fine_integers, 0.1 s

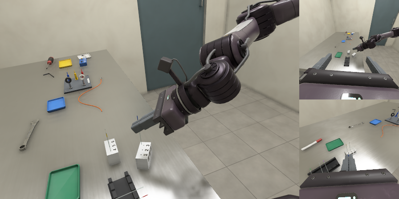R 607 189 113, 83 14 -55, 17 -99 0, 0. L 356 494 322, 71 -66 -24, -69 -71 -11, 110. Camera 430 529 397, 33 -81 -49, -94 -33 -9
60717,18864,11275,-26850,-2257,-14549,39,35580,49447,32239,20104,-9159,16425,11000

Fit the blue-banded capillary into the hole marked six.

61522,18895,11969,-26571,-3017,-14379,180,35598,49445,32235,20108,-9172,16434,11000
